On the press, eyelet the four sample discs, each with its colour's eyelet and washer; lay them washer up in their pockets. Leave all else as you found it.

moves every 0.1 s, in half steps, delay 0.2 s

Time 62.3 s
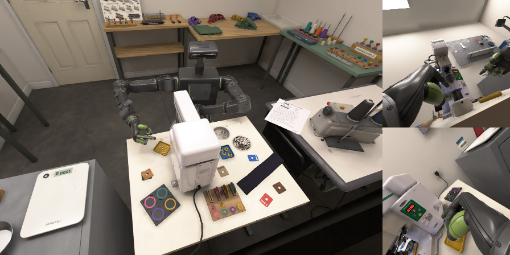C547 R461660383595517474474500403000t521544580i517548625m506544574r490540566l478539560e392664488 L501668413474517405498598518004t515467624i515439626m507457571r490460565l478460558e583658450

L537472514532496502500m500500502
L538470516532496502500
L537474514531496500500e535474514
L535476511528498499500e532466518
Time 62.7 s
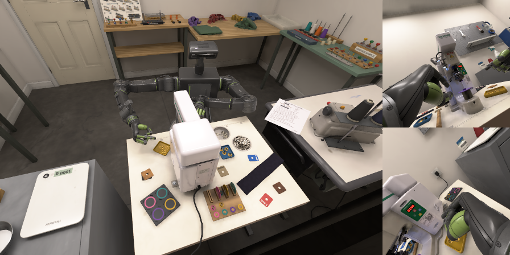C547 R461660383595517474474500403000t521544580i517548625m506544574r490540566l478539560e392664488 L508663416477537410495592539004t515467624i515439626m507457574r490460566l478461559e592659452

L527480509522498501500e523472514
L518486506513498501500
L508494505
hold
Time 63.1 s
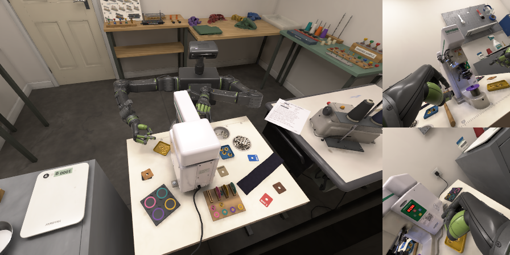C547 R461660383595517474474500403000t521544580i517548625m506544574r490540566l478539560e392664488 L515660418478553418494583556004t515467624i515439626m507457574r490460566l478461559e599653455

L501498502500500500500
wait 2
Li500499500
Lt500507502i499491502
Lt500521502i499475502
Lt500535501i499465500
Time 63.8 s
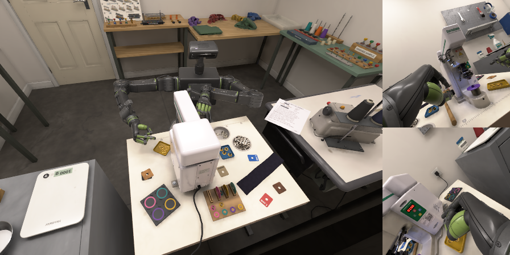C547 R461660383595517474474500403000t521544580i517548625m506544574r490540566l478539560e392664488 L515659419478554419494582557005t515467624i515439626m507457574r490460566l478461559e600652455

Lt500536497i500466496
Lt500525496i501479496
Lt500512497
hold
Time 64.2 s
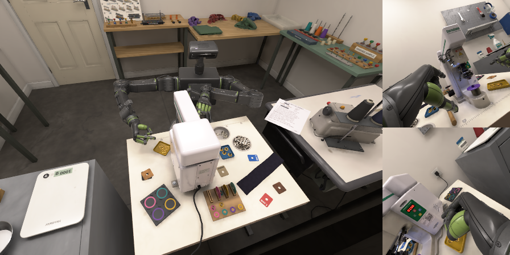C547 R461660383595517474474500403000t521544580i517548625m506544574r490540566l478539560e392664488 L515659419478554419494582557061t515505625i514401626m507457574r490460566l478461559e600652455

hold
Le499492503
L503500501e499468510
Le500444519
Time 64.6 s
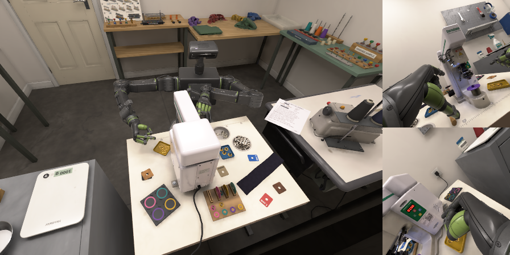C547 R461660383595517474474500403000t521544580i517548625m506544574r490540566l478539560e392664488 L515659419478554419494582557071t515512623i515395624m507457574r490460566l478461559e600653455

Le493438523
L503498501e493444523
L503498501e490444525
Le493460519
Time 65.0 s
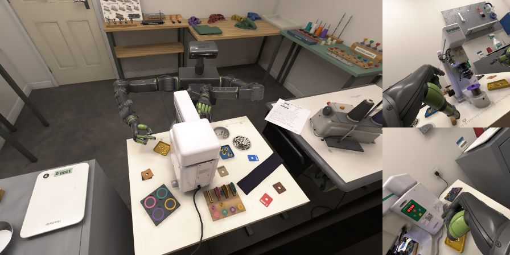C547 R461660383595517474474500403000t521544580i517548625m506544574r490540566l478539560e392664488 L515659419477554419494582556071t515512623i515395624m507457574r490460566l478461559e599643459

hold
hold
hold
L518498491506498501500t500497501i500503501
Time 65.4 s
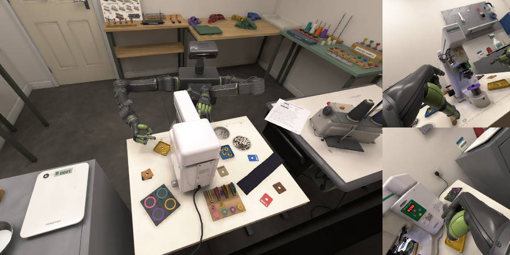C547 R461660383595517474474500403000t521544580i517548625m506544574r490540566l478539560e392664488 L515660419477554419494582556071t515512623i515395624m507457574r490460566l478461559e598635462

L537500479510500501500t500489501i500511501
L562502466515500502500t500489501i500511501
L577504457518500503500t500488499i500513497e589518537
L587502450521502503500t500491495i500513488e591520547
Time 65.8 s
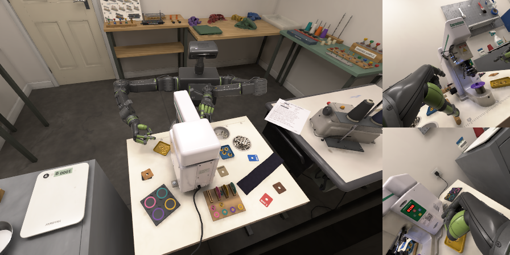C547 R461660383595517474474500403000t521544580i517548625m506544574r490540566l478539560e392664488 L520660416477558422494579561060t515505625i515403625m507457574r490460566l478461559e603636464

L589502449522502505500t500489489i501514483e586522550
L590502448522500505500t501488484i501510486
L589504447523500502500t501489487i501510494
L589504447523502502500t501488492i501509498
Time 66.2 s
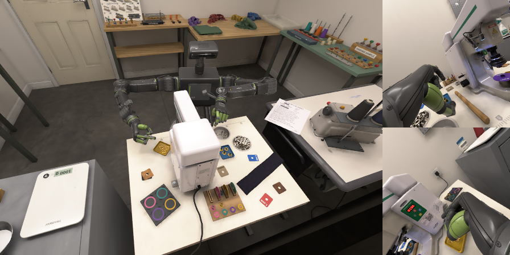C547 R461660383595517474474500403000t521544580i517548625m506544574r490540566l478539560e392664488 L539661405475569432492568572037t515490617i516421611m507457574r490460566l478461559e622641473

L589504447521502503500t500498498i500500499e539512539
L590502448522500505500t500495499i500503499m500500497r500499498l501499498
L590500448522500505500t500498500i500502501m499500500r500500501l501500500
L589502447521500503500i500503501r500500501
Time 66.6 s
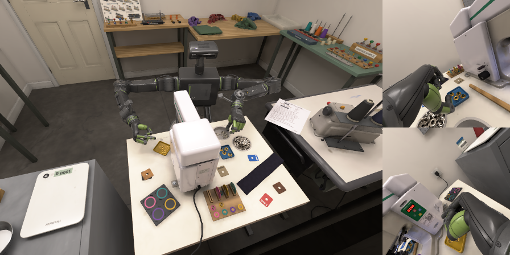C547 R461660383595517474474500403000t521544580i517548625m506544574r490540566l478539560e392664488 L559663394472579445491555583023t516480607i517428607m507457574r490460566l478461559e633645482

L589504447523500502500t501499500i500500501m500500502r500500501
L589506447523500502500t500498499i500503499m501500500r500500499
L589504447521502503500t500498500i500501500r500500499e492502486
L589502447521502503500t500499499i500503499m500500499
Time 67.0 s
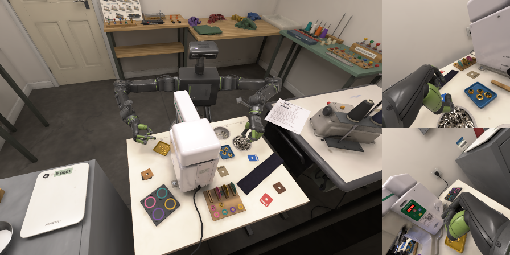C547 R461660383595517474474500403000t521544580i517548625m506544574r490540566l478539560e392664488 L578664383470586459489540591019t517477607i517430608m506457574r490460566l479461559e636647486

L589502447520500502500t500499500i500499500m499500500r500500501
L581504449520500502500
L577502454520500502500m500500501
L559500466513500501500
